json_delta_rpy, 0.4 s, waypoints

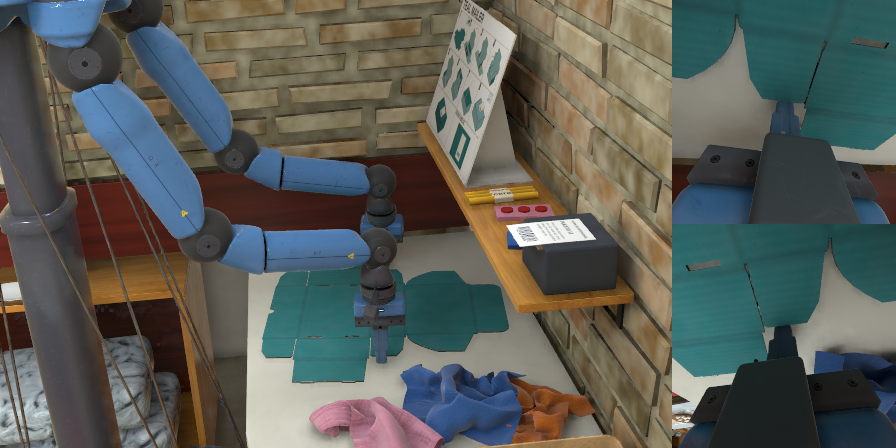R 523 -134 13, -1 -8 -100, 100 -5 0, 0. L 561 254 14, 3 16 -99, -99 15 0, 0. Base. Camera 444 -1567 946, 0 91 -41, 100 -3 -6

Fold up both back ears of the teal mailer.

{"right": {"position": {"x": 19.2, "y": -35.4, "z": -1.2}, "rotation": {"roll": -0.3, "pitch": -0.2, "yaw": 5.1}}, "left": {"position": {"x": -14.8, "y": -36.3, "z": -2.2}, "rotation": {"roll": -4.0, "pitch": 0.8, "yaw": 5.2}}, "base": {"forward": -0.1, "left": 0.1, "turn_left": 0.0}}
